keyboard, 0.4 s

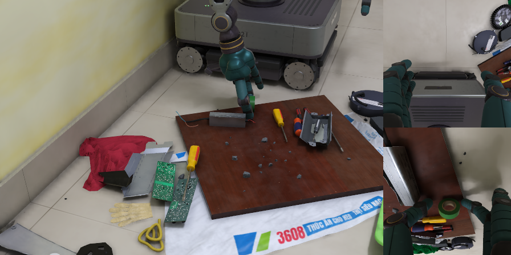R 191 915 1639, 28 96 -4, 14 0 99, 85, tips 0 -58 231, 37 143 224, 0 55 234, -37 144 222. L 683 625 1958, 0 100 0, -39 0 -92, 202, tips 0 120 232, 37 -117 234, 0 -117 234, -37 -117 234. Camera 963, -1 52 85, 100 3 0

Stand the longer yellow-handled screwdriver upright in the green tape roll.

R> d2 r3 s1 i1 j2 x8 index 0 6 -5 middle 0 2 1 ring 0 7 -6
